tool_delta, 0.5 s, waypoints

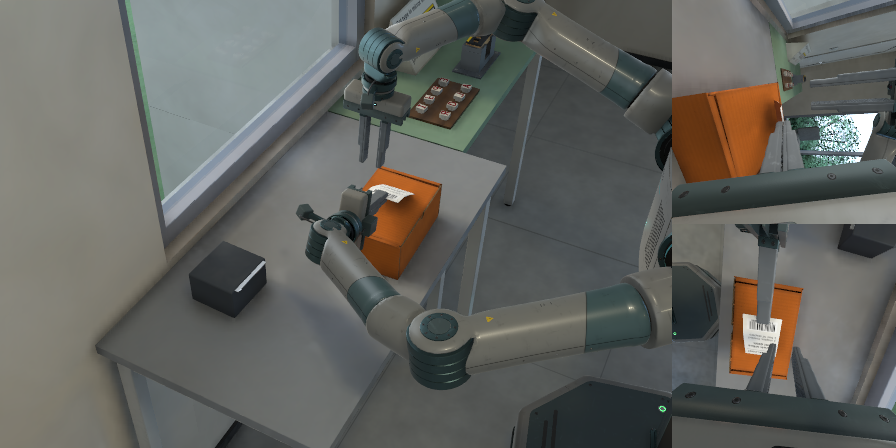R 80 1030 1387, -4 100 1, -90 -4 44, 28. L 97 1085 1323, 43 28 86, 13 -96 25, 0. Base. Camera 1236, 0 66 75, 100 0 0

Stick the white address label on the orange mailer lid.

R463451572500500500500 L500459504500500500499 B501500500
